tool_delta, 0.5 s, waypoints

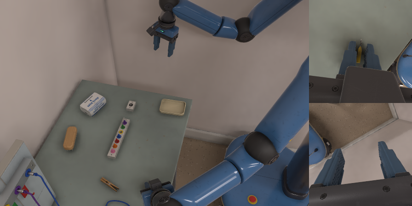R 21 835 1037, -9 100 -2, -82 -6 57, 60. L -28 934 462, -23 70 68, 95 0 32, 18. Camera 955, -2 75 66, 100 2 0

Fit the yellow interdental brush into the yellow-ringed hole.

R500500500 L514500493500450500500
